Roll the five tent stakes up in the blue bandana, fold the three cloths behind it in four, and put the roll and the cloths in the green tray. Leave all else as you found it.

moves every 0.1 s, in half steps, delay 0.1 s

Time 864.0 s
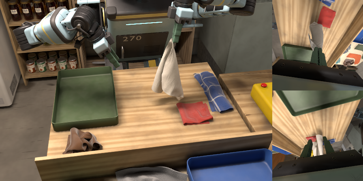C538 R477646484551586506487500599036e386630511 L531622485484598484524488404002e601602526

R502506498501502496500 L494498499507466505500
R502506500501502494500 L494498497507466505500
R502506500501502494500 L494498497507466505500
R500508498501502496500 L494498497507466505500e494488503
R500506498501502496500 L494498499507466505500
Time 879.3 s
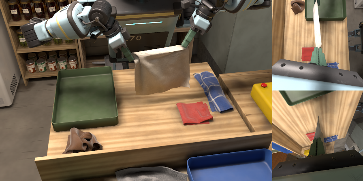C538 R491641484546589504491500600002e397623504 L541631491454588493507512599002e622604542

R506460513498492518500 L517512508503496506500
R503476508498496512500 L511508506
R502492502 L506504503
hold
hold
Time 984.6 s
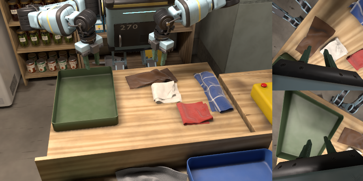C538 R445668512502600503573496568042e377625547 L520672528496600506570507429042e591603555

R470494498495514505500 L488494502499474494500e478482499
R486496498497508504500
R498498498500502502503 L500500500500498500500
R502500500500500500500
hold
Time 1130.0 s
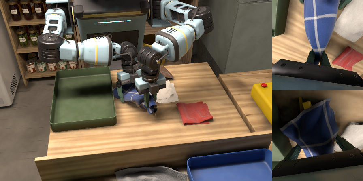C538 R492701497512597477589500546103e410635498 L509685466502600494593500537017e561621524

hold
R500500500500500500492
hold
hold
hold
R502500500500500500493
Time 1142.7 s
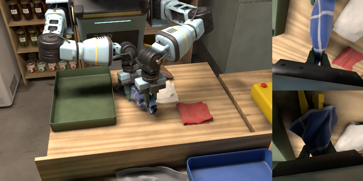C538 R492701497512597477589500546038e410635498 L509685466502600493593500537017e562621524

R500500500500500500493
hold
R498500500500500500493
hold
hold
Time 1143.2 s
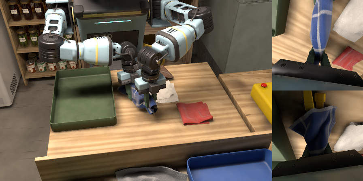C538 R492700498512597477589500547029e410635498 L509685466502600493593501537017e562621524

R500500500500500500493
hold
hold
hold
R500500498500502500504
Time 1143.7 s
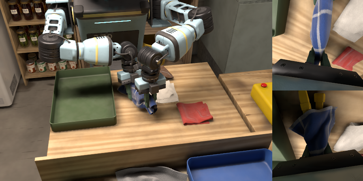C538 R492700498512597477588500547028e410635498 L509685466502600494593500537018e562621524

R500500498500500500504e500492500
hold
hold
hold
hold
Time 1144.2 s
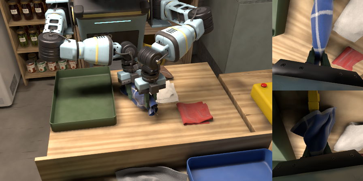C538 R492700497512597477588500547026e411634498 L509685466502600493593500537017e562621524

hold
hold
R500492498506502503500 L503498496504502501500
R500480498511502506500 L505496493508502503500
R500474498515500506500 L505496493509502505500
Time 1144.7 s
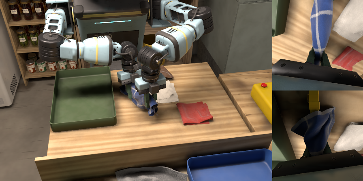C538 R492700497511597479589500546026e411634498 L509684466502600494593500537017e561621524

R500474498517500508500 L503496492507502505500
R500472498515500508504 L501494492508502503500
R498468500513500508500 L499490494508502503500
R492464501511502506504 L493480495506504503500
R488460500507506505500 L488472496504506503500
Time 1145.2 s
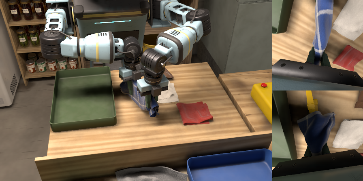C538 R492691497503600493589500546016e413631499 L510682463497600503593501537017e558622522

R486456502505506505504 L482466498501508504500
R483454504503506506500e494466503 L480464499499508504500
R479456503503506506500 L476464499499510504500
R477460503503508506500 L472466500501510504500
R467470502501508508500 L462476499499510508500
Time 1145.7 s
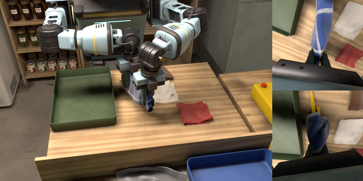C538 R488681497498600497591503542016e412625499 L505674463494600504594504533017e555620522

R460478499496508512500 L452482498494510511500
R452484500496510514500 L446486497492510513500e484494496
R450488499494510513500 L442488498492512513500
R448488499494510513500 L440490498494512513500
R448488499496510514500 L440492498494512513500
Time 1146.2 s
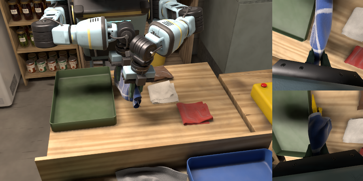C538 R476675498486599495593515533016e406619500 L490668462483599501596516524017e549619520

R448490499496510516500e475476505 L440492498492512515500
R446490499494510515500e477462509 L438494498492510515500
R442494498494510515500e472460510 L434498497494510515500
R438500498496508514500e469474508 L430502497496510514500
R434506495498508514500e466468512 L428508496496510514500
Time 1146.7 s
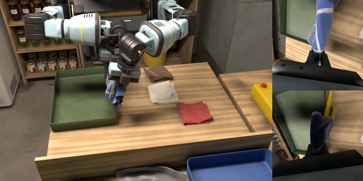C538 R461673498472596492593529524016e399612501 L473667461470595498594530515017e541621517

R432506495498508516500e468470512 L428510496494508515500
R434504495496508516500e466480510 L428510498496508516500
R434506495496508516500 L428508498496510516500
R436508495496508516500e469488508 L428510496496510516500
R440510496496508514500e478474513 L434512497494508515500
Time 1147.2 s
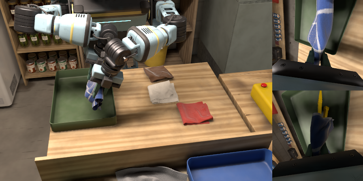C538 R445675497460591492589541518016e392608503 L456668460458591498590542509017e533626516

R448514495496506512500e480478511 L444516498494506511500
R454516494497504508500 L452518500495506507500
R460522495497502506500 L456522498495506505500
R463524493497502506500 L458524498495506505500
R465524493497504506500 L462524499495504505500
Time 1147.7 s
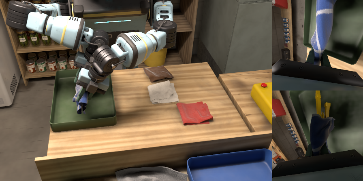C538 R431679496451587491586550513016e386605505 L441672459450586497586550503017e523631515

R466524495495504505500 L462524501495504505500
R468524496 L466524499495504505500
R473526494497502504500 L470522500495504505500
R482528496496502503500 L480524501496504503500e488508500
R494528497492500501500 L492522503496506499500
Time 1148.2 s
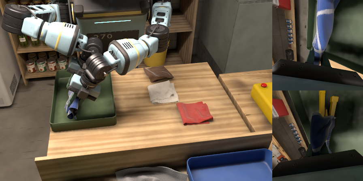C538 R422686495446584490583554509016e381609505 L431679458445583495583555500017e515636515

R502528498492500499500 L501520504496506499500
R506528499494500497500 L505520505496504499500
R508524499494500497500 L509518505496504499500
R510520499494500499500 L511514506496504499500
R512518502494500499500e517506494 L511512506496504499500
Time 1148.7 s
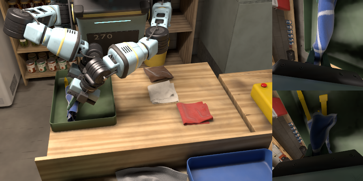C538 R423693495447583485584554506016e384612503 L432684458445583494584555497017e518638515

R512516500e515502496 L512510504
R508514499
L504504501498502498500
R498508500500500498500
R498506500 L500502502
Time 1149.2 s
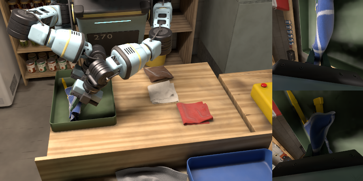C538 R425695495447583482584555504016e386612503 L434685459446584493584554495017e520638515

hold
hold
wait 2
L500510502
R498504500 L500520502
R498502498 L500524502
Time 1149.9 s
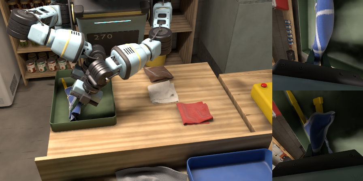C538 R425695495447583482584555504016e386612503 L433687459446584493584554495018e520639515

R498500498 L500524500498502500504
R498498500 L500524500
R500496500500500498510 L502522500
R500494498 L502516500498502500504
R500492500498500500513 L502510500
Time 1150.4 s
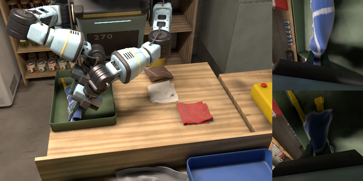C538 R425694495447583483584554505027e386612503 L433691459445584494584554496019e519642515

R500490500
R500488500500500500518
R502486500
R506482501 L500500500498502500504
R510476503
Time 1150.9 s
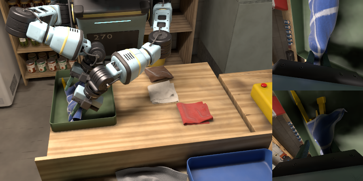C538 R425690495447583482584554505057e385610504 L433692459445584494584554495018e520643515

R515472506
R519468507
R521466509
R517468510
R513470512502500498496
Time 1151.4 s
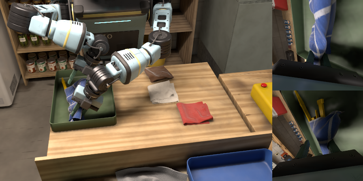C538 R430683497447583482584554505057e388607504 L433692459446584494584554495018e520643515

R500478518509500493500
R486486526518498488496e456492512
R475494533522496485500 L500502498
R473496535522496485496 L502502498498502500504
R471496534522496485500
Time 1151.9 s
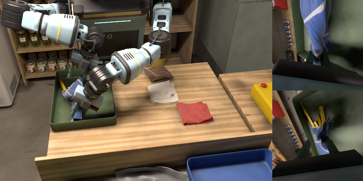C538 R427678504457590494589543514047e377605508 L433692459446584493584554496020e519643515

R471498534522496485496 L502500500498504500504
R471498536522496485500
R469496536522498485497
R471496534522498485500 L498500500500500502504
R475496533522496487500
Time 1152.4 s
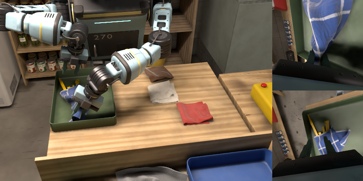C538 R420677513470595510593528523040e363609512 L434692459446584493584554494016e520643515

R485498520513498492500 L500500500500500500500
R495500507504500497500
R500500500
hold
hold
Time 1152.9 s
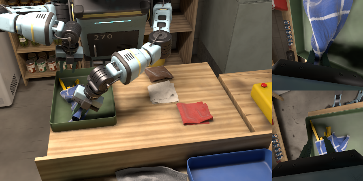C538 R417677516475595517594520526040e355612516 L434692459446584493584554494016e520643515

hold
hold
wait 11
L500502500500500500508
L500504500500500500514
L500504500
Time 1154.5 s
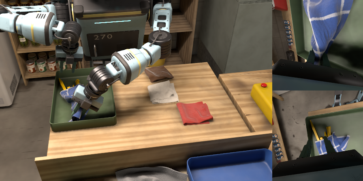C538 R417677516475595517594521526040e356612516 L434693459446584493584554494023e520643515

L500504500500500500511
hold
L500500502500500500510
hold
L500496500500500500511
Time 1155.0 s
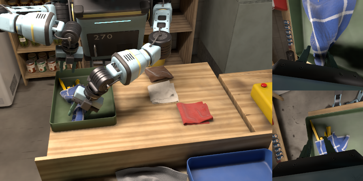C538 R417677516475595517594521526040e356612516 L433693459445584493584554494051e520643515

L502494498
L506488501
L512478502
L518468502
L522460501e528470500
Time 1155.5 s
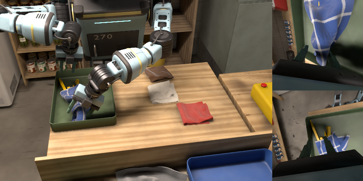C538 R417677516475595517594521526040e356612516 L435691459446584493584554494062e522642515

L524456503
L526458503
L524462505500498498497
L523470507503496490500
L525480511507492481497
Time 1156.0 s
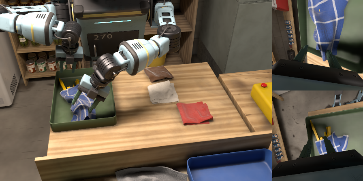C538 R417677516475595517594521526040e356612516 L442679460447584493585553495059e529633515

L526488516507490477500
L526492518507490475497
L526492516507490475500
L524490515507490477497
L524492517507490477500
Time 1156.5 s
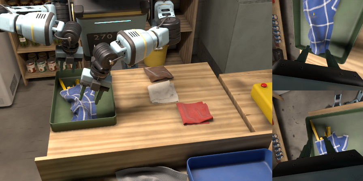C538 R417677516474595517594521526040e356612516 L448676464465593494593536505053e528626515

L522492517507490477500
L515494510
L506498503503498494500
hold
hold
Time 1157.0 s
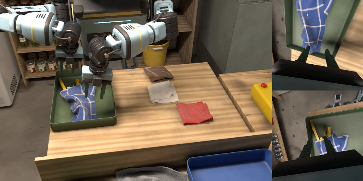C538 R417677516474595517594521526040e356612516 L453674467480598497597521513050e525622516

hold
R502500500 L502500500
R504500501 L504500501e506492503 B500498500
R506500501 L506500501 B500497500
R508500501 L506500501 B500496500
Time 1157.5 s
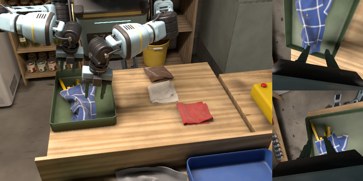C538 R417677516474595517594521526040e356611515 L453674467480598497597521513050e525621516

R512500502 L510502501 B500495500
R514500502 L514502502 B500493500
R514500502e515490494 L516500502 B500492500
R514500502 L516500502 B500492500
R518500502 L518500502 B500491500
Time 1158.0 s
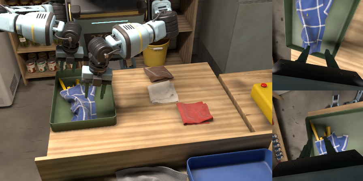C538 R417677516474595517594521526040e356610513 L453674467480598497597521513050e525620516

R520500503 L520500503 B500490500
R520500503 L518500502 B500490500
R520500503 L520500501 B500490500
R522500503 L522500503 B500490500
R520500503 L522500503 B500489500
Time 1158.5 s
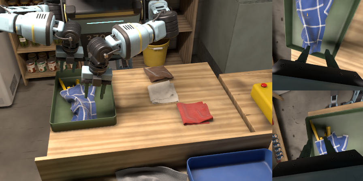C538 R417677516474595517594521526040e356609510 L453674467480598497597521513050e525620515

R520500503 L520500503 B500489500
R518500502 L518500502 B500490500
R520502503 L518500502 B500491500
R520500503 L518500502 B500492500
R516500502 L516500502 B500492500
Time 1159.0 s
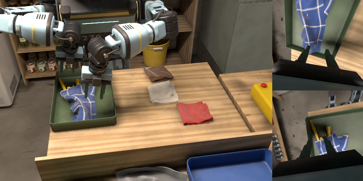C538 R417677516474595517594521526040e356609507 L453674467480598497597521513050e525620515

R514500502 L514500502 B500493500
R512500502 L512500502 B500494500
R510500501 L510500501 B500495500
R508500501 L508500501 B500496500
R504500501 L504500501 B500497500
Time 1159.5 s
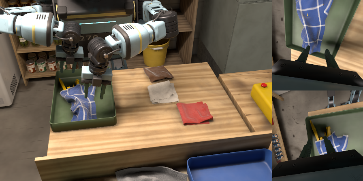C538 R417677516474595517594521526040e356609505 L453674467480598497597521513050e525620515

R502500500 L502500500
hold
hold
hold
L500500500
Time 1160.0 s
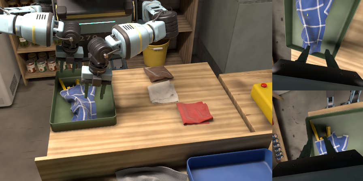C538 R417677516474595517594521526040e356608505 L453674467480598497597521513050e525620515

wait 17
R514508502495504491497
R528518504490506485500
R534522505489508480495
R534522505489508480495
R534520505487508480500
